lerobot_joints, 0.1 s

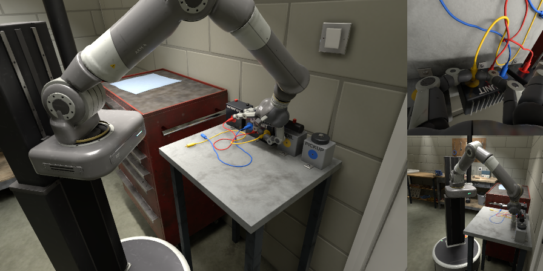R joints -7 49 26 89 -10 60 -138, 538 347 893, -27 32 -91, -75 52 41, 5, tips 0 -19 156, 30 126 156, 0 10 158, -30 125 157. Torso joints 769. Base. Camera 536 -512 1356, -23 85 -47, 97 23 -5
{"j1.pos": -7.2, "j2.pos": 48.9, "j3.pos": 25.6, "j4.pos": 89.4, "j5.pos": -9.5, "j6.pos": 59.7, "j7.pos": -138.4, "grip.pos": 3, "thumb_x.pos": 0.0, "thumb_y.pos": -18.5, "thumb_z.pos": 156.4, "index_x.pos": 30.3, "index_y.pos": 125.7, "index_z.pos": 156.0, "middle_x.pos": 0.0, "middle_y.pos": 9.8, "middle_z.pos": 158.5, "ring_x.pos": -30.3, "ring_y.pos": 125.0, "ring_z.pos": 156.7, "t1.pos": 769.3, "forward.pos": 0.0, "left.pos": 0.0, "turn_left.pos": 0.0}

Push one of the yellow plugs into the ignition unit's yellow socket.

{"j1.pos": -8.1, "j2.pos": 49.8, "j3.pos": 25.4, "j4.pos": 87.4, "j5.pos": -10.0, "j6.pos": 60.6, "j7.pos": -138.1, "grip.pos": 0, "thumb_x.pos": 0.0, "thumb_y.pos": -2.2, "thumb_z.pos": 146.8, "index_x.pos": 30.3, "index_y.pos": 126.0, "index_z.pos": 155.7, "middle_x.pos": 0.0, "middle_y.pos": -16.4, "middle_z.pos": 140.1, "ring_x.pos": -30.3, "ring_y.pos": 126.0, "ring_z.pos": 156.2, "t1.pos": 769.3, "forward.pos": 0.0, "left.pos": 0.0, "turn_left.pos": 0.0}
